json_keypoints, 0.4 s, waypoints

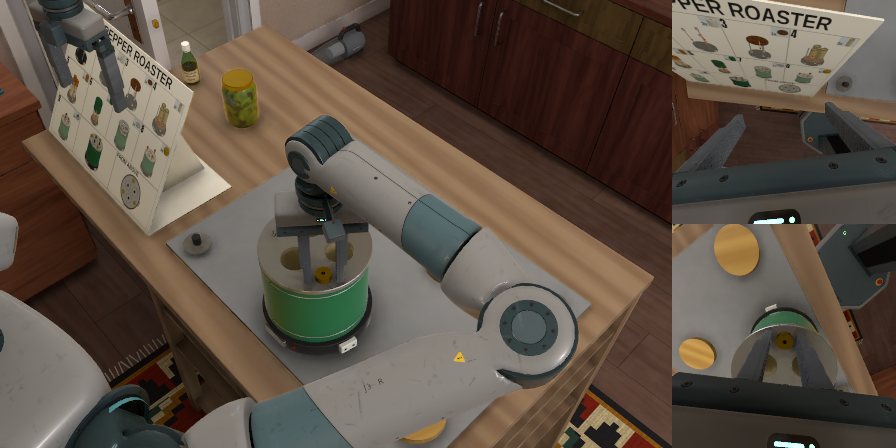R 470 -191 216, 0 0 -100, -59 81 0, 39. L 543 359 298, 0 0 -100, 0 -100 0, 128. Base. Camera -57 -558 1056, 56 36 -75, 54 -84 -1
{"right": {"points": [470.5, -191.6, 335.9, 487.5, -215.1, 215.8, 452.9, -167.9, 215.9]}, "left": {"points": [542.7, 359.1, 417.8, 542.6, 285.0, 297.8, 542.5, 433.0, 297.7]}, "base": [0.0, 0.0, 0.000]}

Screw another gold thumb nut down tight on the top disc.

{"right": {"points": [469.9, -191.8, 336.3, 481.6, -208.2, 216.2, 457.5, -175.6, 216.3]}, "base": [0.0, -0.1, 0.000]}
